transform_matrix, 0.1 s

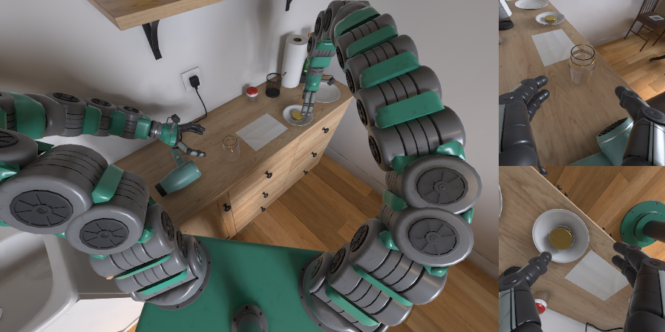R 725 -151 930, 0 0 -100, -100 0 0, 92, tips 0 -55 145, 12 54 147, -12 54 147. L 478 249 914, 25 -79 -56, -96 -29 0, 100, tips 0 59 146, 12 -58 147, -12 -58 146. Camera 20 8 1479, 55 6 -84, 12 -99 0
right matrix: 0.000 -1.000 0.000 0.725 -1.000 0.000 0.004 -0.151 -0.004 0.000 -1.000 0.930; gripper: 0.092; thumb: 0.000 -0.055 0.145; index: 0.012 0.054 0.147; middle: -0.012 0.054 0.147
left matrix: 0.162 -0.956 0.245 0.478 -0.535 -0.294 -0.792 0.249 0.829 -0.003 -0.559 0.914; gripper: 0.100; thumb: 0.000 0.059 0.146; index: 0.012 -0.058 0.147; middle: -0.012 -0.058 0.146

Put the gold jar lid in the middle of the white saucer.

done
